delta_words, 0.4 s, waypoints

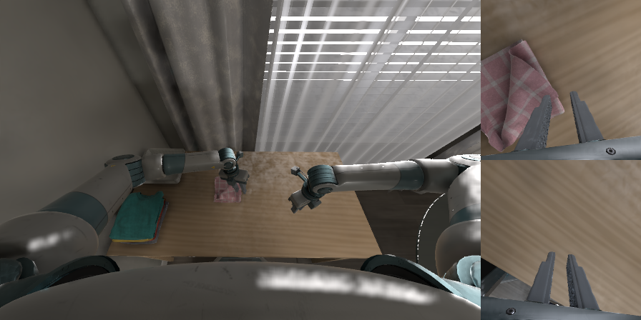R 241 679 227, 0 100 0, 91 0 42, 20. L 2 771 353, 22 97 -8, 91 -24 -33, 32. Base. Head 0 54. Camera 1591, 0 82 58, 100 0 0

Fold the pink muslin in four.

R left 2 L left 8 down 40 away 2 tipaway 0 B500500500
